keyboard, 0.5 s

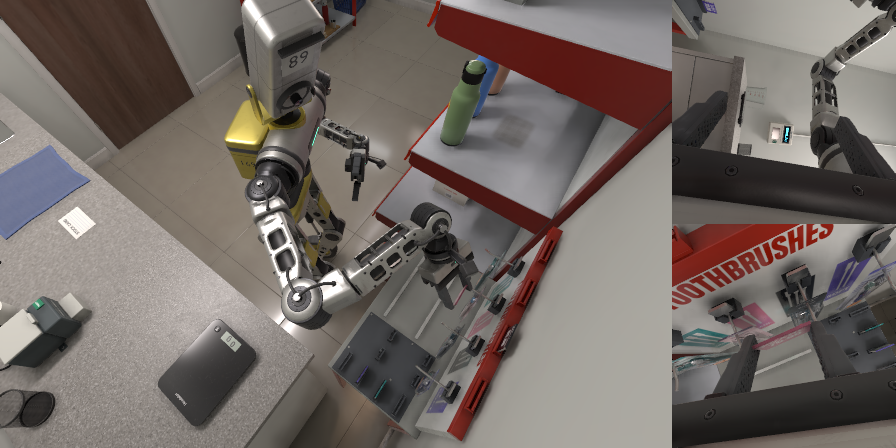R 235 714 232, 38 81 -44, -76 0 -65, 54. L 19 854 652, -13 -12 -98, 2 -99 12, 110. Base. Camera 1843, -5 86 51, 100 5 0

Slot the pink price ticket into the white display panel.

R> d85 r73 w5 x3
